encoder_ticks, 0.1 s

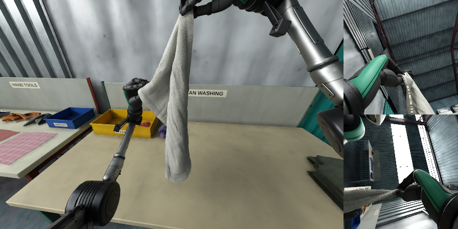R joints 100 19 -38 60 141 -80 -90, 471 9 1479, 22 89 -39, -75 41 52, 0, tips 14 39 125, 19 51 126, 4 50 126, -13 47 122, -28 49 109. L joints 50 1 3 59 161 -92 -62, 500 147 1291, -42 -77 48, -10 -49 -87, 0, tips 12 -36 126, 17 -51 126, 4 -50 126, -13 -47 121, -28 -49 109. Torso joints 305. Base. Head 6 24. Camera 122 9 1390, 88 9 -47, 10 -100 -1
3181,2269,1612,2736,3651,1134,1019,0,14,39,125,19,51,126,4,50,126,-13,47,122,-28,49,109,2621,2054,2079,2722,3875,1004,1341,0,12,-36,126,17,-51,126,4,-50,126,-13,-47,121,-28,-49,109,305,0,0,2048,2112,2323

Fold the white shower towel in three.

3154,2290,1626,2755,3653,1141,1012,0,18,63,115,19,37,120,5,43,123,-13,48,122,-28,49,109,2653,2078,2080,2703,3840,986,1301,0,17,-63,116,19,-37,120,5,-45,123,-13,-47,121,-28,-49,109,306,0,0,2048,2112,2323
